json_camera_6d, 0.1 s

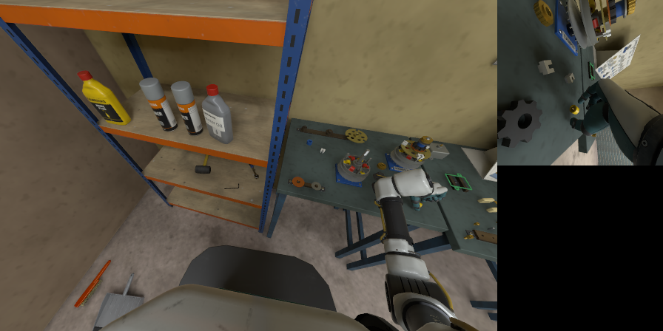R 644 142 621, 42 79 44, 77 -57 29, 21, tips 15 22 124, 15 72 126, 6 43 73, -10 41 65, -22 39 59. Base. Head 9 51. Camera 604, -1 -61 -79
{"arm": {"position": [0.644, 0.142, 0.621], "rotation": [-0.479, -0.220, 0.850, 0.769, -0.572, 0.286], "gripper": 0.021, "thumb": [0.015, 0.022, 0.124], "index": [0.015, 0.072, 0.126], "middle": [0.006, 0.043, 0.073], "ring": [-0.010, 0.041, 0.065], "little": [-0.022, 0.039, 0.059]}, "base": [0.000, 0.000, 0.000], "head": [0.154, 0.885]}

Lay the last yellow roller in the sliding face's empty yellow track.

{"arm": {"position": [0.645, 0.141, 0.622], "rotation": [-0.262, -0.447, 0.855, 0.935, -0.337, 0.110], "gripper": 0.022, "thumb": [0.015, 0.020, 0.125], "index": [0.015, 0.073, 0.126], "middle": [0.006, 0.043, 0.074], "ring": [-0.010, 0.041, 0.066], "little": [-0.022, 0.039, 0.060]}, "base": [0.000, 0.000, 0.000], "head": [0.154, 0.885]}
